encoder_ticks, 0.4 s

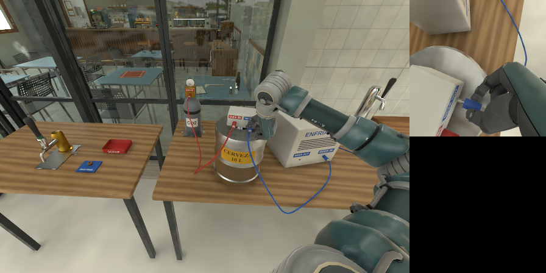R joints 96 105 -81 112 -108 93 -15, 380 -564 313, 73 -8 -67, -62 -47 -62, 3, tips 16 35 125, 19 60 125, 7 46 62, -10 43 55, -22 42 51. Torso joints 729. Base. Head -44 36. Camera 112 -65 667, 58 -56 -58, -70 -72 0
3135,3246,1129,3317,820,3111,1878,3,16,35,125,19,60,125,7,46,62,-10,43,55,-22,42,51,729,0,0,2048,1546,2454

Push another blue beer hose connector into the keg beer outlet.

3133,3238,1130,3304,816,3107,1875,0,24,70,107,23,25,106,7,45,62,-10,44,55,-22,42,51,729,0,0,2048,1547,2454
